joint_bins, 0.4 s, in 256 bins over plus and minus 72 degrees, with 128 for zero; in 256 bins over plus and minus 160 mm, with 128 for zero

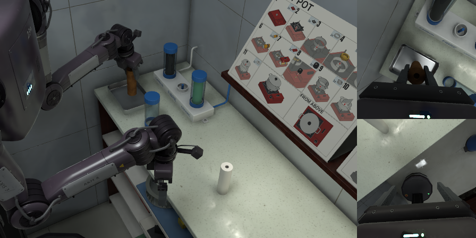R joints 8 -4 -27 98 -1 -107 28, 442 -30 175, 0 0 -100, 0 -100 0, 110. L joints -3 -4 55 104 -1 -84 0, 310 557 123, 15 21 -97, 81 -59 0, 37. Torso joints 892. Base. Camera 437 -746 1082, 4 74 -67, 100 -1 5

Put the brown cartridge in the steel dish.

128 128 128 128 128 128 128 255 128 127 128 122 128 136 128 74 128 128 128 128
